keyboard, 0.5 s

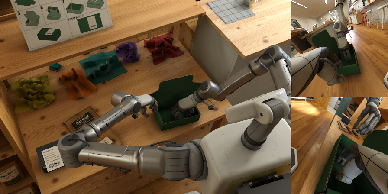R 273 1416 907, -2 100 -1, -98 -2 -19, 30, tips 16 33 132, 25 80 135, 6 78 134, -11 81 131. L 90 1312 858, 25 97 -1, -76 19 -62, 25, tips 15 -30 134, 25 -71 136, 7 -72 136, -11 -72 131. Base. Camera 1433, 4 81 59, 100 -5 0

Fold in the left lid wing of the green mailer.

R> z22 thumb -2 -8 1 L> a25 r9 w6 k6 q17 l7 z3 thumb 0 1 0 index 0 -2 -1 middle 0 -1 -1 ring 0 -2 0
